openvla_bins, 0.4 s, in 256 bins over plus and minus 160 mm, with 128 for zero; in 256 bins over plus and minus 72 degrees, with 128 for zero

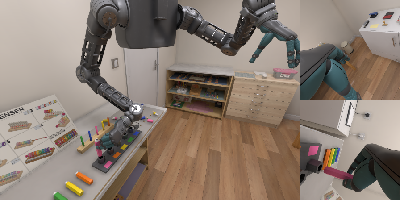R -226 200 606, -90 43 5, 15 41 -90, 7, tips 16 30 124, 16 60 125, 7 45 64, -10 43 57. L 437 -138 488, 1 90 43, -56 -35 75, 96, tips 15 12 123, 21 -106 124, 4 -106 125, -13 -107 122. Base. Camera 570, -1 -90 -43

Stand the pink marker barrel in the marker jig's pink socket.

129 127 129 128 122 125 0 128 128 128 128 128 128 128 128 128 128 128 128 128 128 128 128 128 128 255 128 128 128 128 128 128 128 128 128 128 128 128 128 128 128
